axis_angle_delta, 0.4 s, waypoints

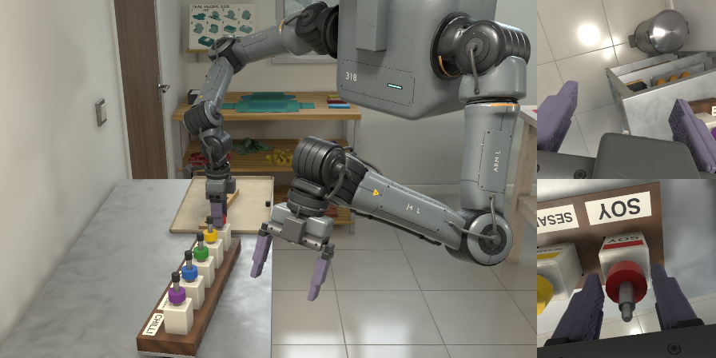R 293 -356 984, 0 0 -100, -67 -75 0, 48. L 490 220 1142, 33 1 -94, 50 -85 17, 94. Camera 967 874 1640, -52 -77 -36, -82 57 -1

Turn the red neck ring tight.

right position: -0.1 0.0 0.0; rotation: 0.00 0.00 1.00 48.5
left position: 0.0 0.0 0.0
